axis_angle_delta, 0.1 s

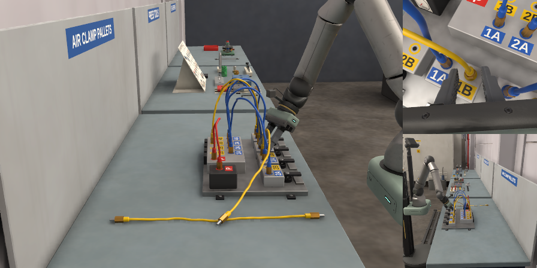R 429 -183 84, 53 30 -79, 50 -87 0, 32. Base. Camera 587 1189 552, 3 -95 -30, -100 -3 -2

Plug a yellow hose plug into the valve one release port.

position: -0.6 -0.4 0.9; rotation: 0.97 0.25 0.03 0.1
base: 0.0 0.0 0.0
